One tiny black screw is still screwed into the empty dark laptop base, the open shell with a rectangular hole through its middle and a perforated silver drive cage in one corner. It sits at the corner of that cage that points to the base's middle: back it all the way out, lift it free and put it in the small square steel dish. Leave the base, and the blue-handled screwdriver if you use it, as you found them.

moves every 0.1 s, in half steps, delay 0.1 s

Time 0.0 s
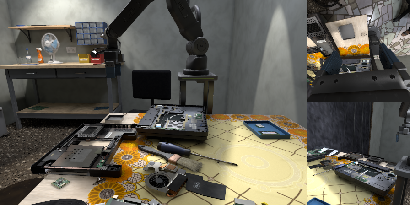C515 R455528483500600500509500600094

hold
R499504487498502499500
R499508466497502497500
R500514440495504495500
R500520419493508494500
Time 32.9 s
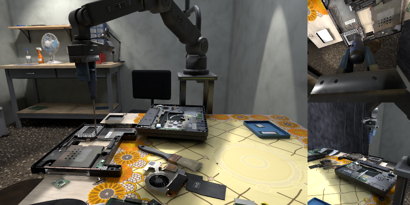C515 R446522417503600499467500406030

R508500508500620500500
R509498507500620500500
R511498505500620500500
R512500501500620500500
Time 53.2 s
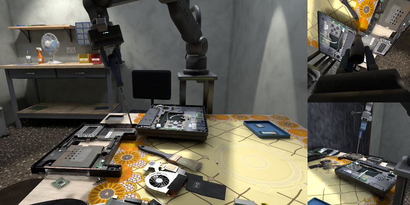C515 R472511407526596493408523469030

R571518476521584462500
R569520476523584461500
R567524475526580458500
R565524475531578457500
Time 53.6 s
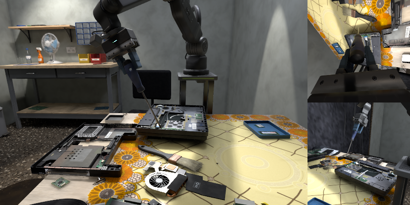C515 R488515402544588484418547533030

R561526474535576456500
R558528471538574454500
R556532470540570453500
R553536473543568452500
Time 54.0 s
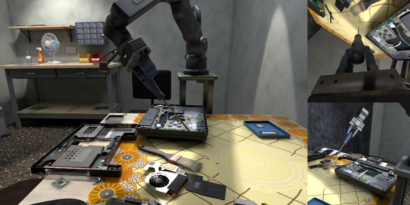C515 R502520396560576476468551580030

R550546477547566451500
R548560478551562452500
R543566479555560453500
R538566482556556455500
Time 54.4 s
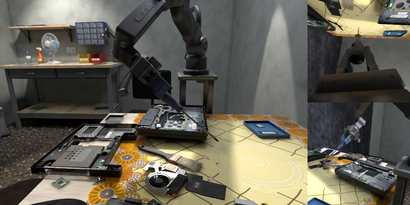C515 R513531391571563468526519595030

R530564488541540466500
R523558492522522479500
R514544496511510491500
R507528498
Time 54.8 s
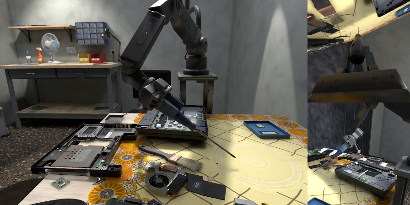C515 R520544388576555464553481582030

R502512499
hold
R500500500
hold
R499500502500500500507
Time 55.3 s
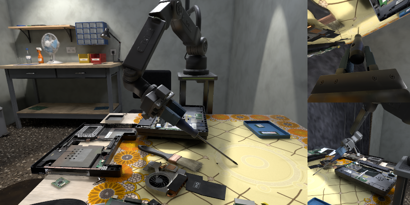C515 R521548388576555464554479581030

R497508503
R493518504502498501500
R488530505505494504500
R485538508507492506500
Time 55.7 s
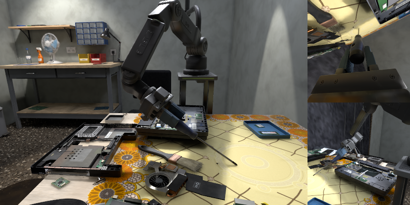C515 R520550388576555464554479582031

R485542508506492508500
R485544508506494508507
R488544507506494508500
R490544506507492506500
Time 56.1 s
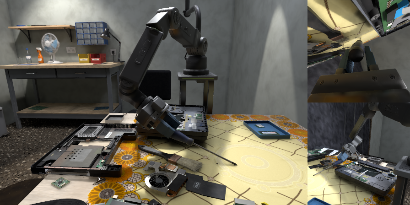C515 R517560390575560472550477584031

R493544504506492508500
R495542505506492508500
R497532503503494505500
R498520501501496502500
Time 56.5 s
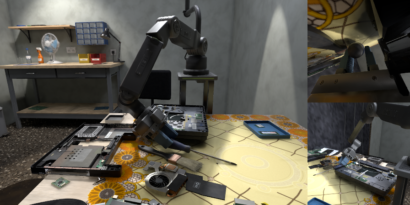C515 R515569391573565479546476586031

R498510499
R500502500501500502500
hold
hold
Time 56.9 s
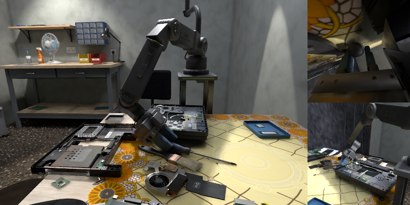C515 R515571391573566480545476586031

R500502500500500500510
R500502500500500500505
hold
hold
R500500500
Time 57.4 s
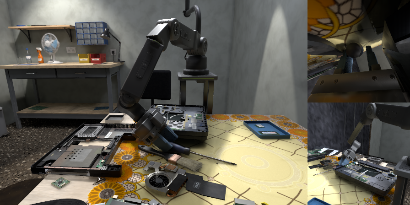C515 R515571391573566480545476586036

hold
R498498499
R498490499
R497480497
R493468496
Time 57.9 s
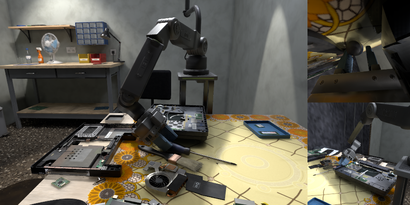C515 R515570391573566480545476586036

R488458497
R485454500
R485458502
R487466503
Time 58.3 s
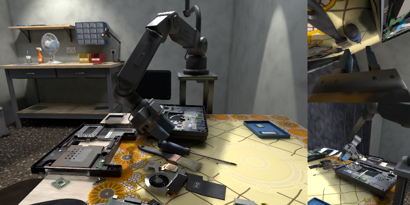C515 R512561391573566480545476586036

R489476501
R495488503
hold
hold
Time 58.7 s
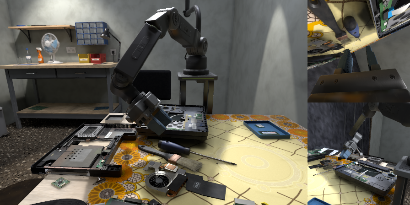C515 R511556391573566480545476586036

hold
R484502506500496508482
R465504515500490516500
R445504524501486525500
R434506529503482534500
